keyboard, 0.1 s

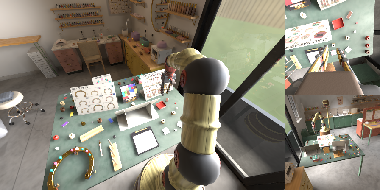R 185 595 611, -1 100 0, 98 1 21, 31. Base. Camera 950, 0 72 70, 100 0 0

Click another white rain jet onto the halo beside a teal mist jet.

> d22 w11 e2
